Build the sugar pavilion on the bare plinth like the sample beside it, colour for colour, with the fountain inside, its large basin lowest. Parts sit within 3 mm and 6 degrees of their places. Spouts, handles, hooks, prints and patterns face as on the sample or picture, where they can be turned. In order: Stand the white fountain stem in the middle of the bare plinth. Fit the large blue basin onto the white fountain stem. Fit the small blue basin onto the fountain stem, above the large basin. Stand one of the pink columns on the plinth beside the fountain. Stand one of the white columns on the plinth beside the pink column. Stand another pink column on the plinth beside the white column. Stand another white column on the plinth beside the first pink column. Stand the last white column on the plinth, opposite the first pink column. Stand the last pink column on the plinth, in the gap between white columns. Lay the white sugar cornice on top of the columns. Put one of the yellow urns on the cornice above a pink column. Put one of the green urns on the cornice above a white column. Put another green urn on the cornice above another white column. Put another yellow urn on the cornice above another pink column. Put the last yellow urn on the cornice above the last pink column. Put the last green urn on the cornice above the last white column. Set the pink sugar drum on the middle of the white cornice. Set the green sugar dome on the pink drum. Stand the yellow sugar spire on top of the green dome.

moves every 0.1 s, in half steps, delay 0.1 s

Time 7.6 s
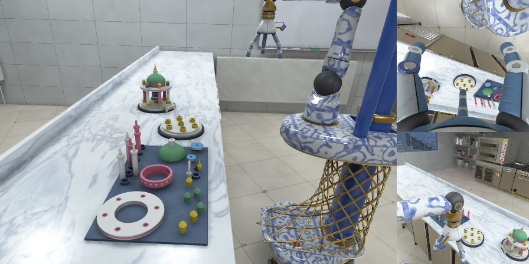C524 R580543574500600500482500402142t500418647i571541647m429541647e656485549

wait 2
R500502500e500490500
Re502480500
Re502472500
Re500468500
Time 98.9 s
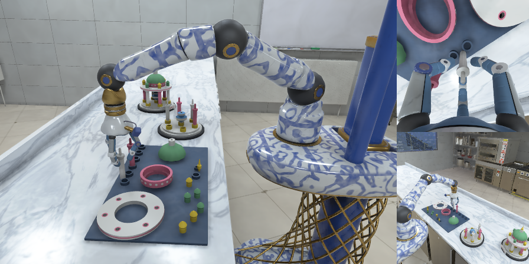C524 R443605433501600499406501465034t500475646i522512647m478513647e519515428

Ri495497500m504497500
Rt500505500i494497499m504497500
Rt500505500i494497499m505497500
Rt500505500i495497500m505498500
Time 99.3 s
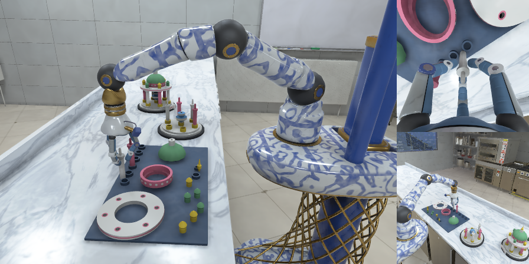C524 R443605433501600499406501465020t500482646i515509646m483509647e519516428

Rt500505500i496498500m505498500
Rt500505500i496498500m505497500
Rt500501500i498499499m502498499
Rt500504497i494496496m506496496
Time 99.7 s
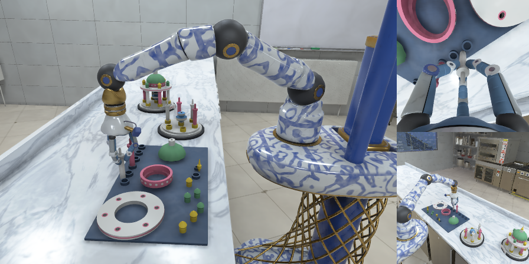C524 R443605433501600499406501465014t500485647i513507647m486508648e519515428

Rt500504497
Rm506497497
Ri495497498
hold
hold
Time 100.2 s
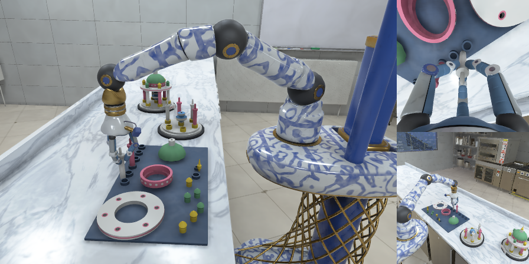C524 R443605433501600499406501465013t500485646i512507646m487507647e519516428

R500486500
R500468500
R502438500
R503414505e518468502
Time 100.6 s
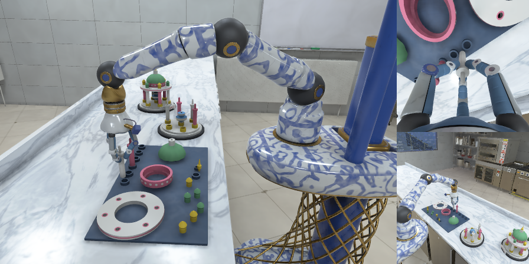C524 R443601433501600499406501465013t500485646i512507647m487507647e521513428

R508398513
R513396524
R522402545500502500500
R534416563
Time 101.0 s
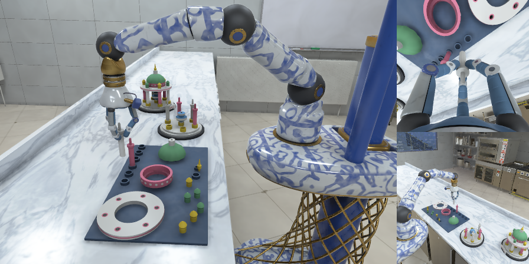C524 R445580437500600499406500465013t500485646i512507647m487507647e526503431

R543446583500502498500
R548474595
R551498602502502498500e529464526
R553514602e525470526
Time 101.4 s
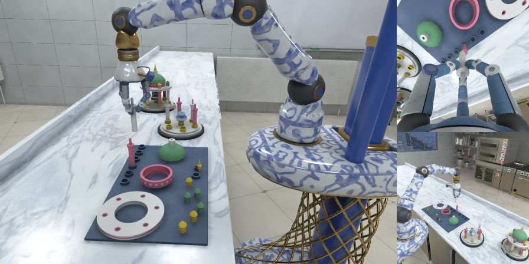C524 R454570454500600499406500466013t500485646i512507647m487508647e533493438

R551524598e518476529
R551528600500502500500e514480532
R551528600
R551528600502502498500
